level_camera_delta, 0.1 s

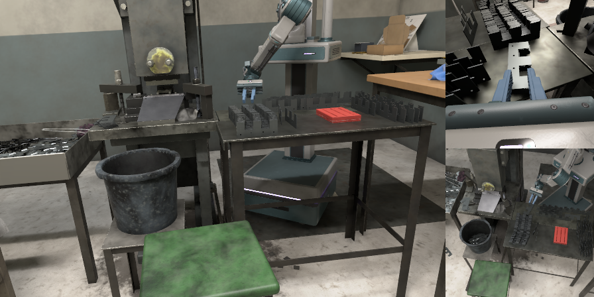R 94 244 1354, -16 41 -90, -98 1 18, 24. Base. Camera 983, -2 32 95, 100 5 0

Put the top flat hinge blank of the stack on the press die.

R500508500500500500500
